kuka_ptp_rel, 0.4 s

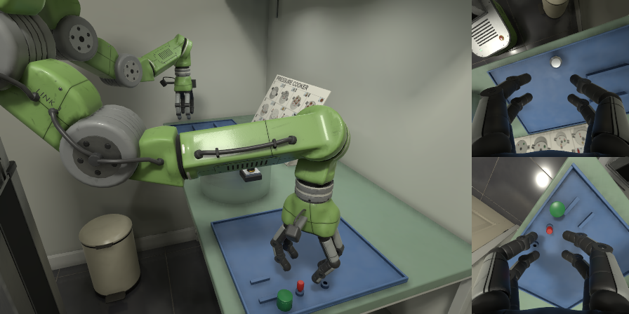R joints 20 -16 43 70 139 119 -4, 430 -324 65, 0 0 -100, -55 84 0, 39, tips 18 -27 146, 18 27 147, -18 27 146, -18 -27 147. L joints 38 7 39 59 131 134 -24, 451 490 149, 0 0 -100, 44 90 0, 61, tips 19 38 146, 18 -39 147, -18 -39 146, -18 39 146. Torso joints 845. Base. Camera 141 -639 465, 39 83 -41, 90 -43 -1

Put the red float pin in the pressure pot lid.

R: PTP_REL {A1 -0.14, A2 0.75, A3 -1.30, A4 -0.55, A5 0.92, A6 -1.64, A7 1.06}
R: GRIP(30.0)
R: SET_thumb({thumb_x -0.8, thumb_y 3.8, thumb_z 0.3})
R: SET_index({index_x 0.0, index_y -5.6, index_z 0.1})
R: SET_middle({middle_x 0.0, middle_y -3.7, middle_z -0.7})
R: SET_ring({ring_x 0.0, ring_y 5.1, ring_z 0.0})
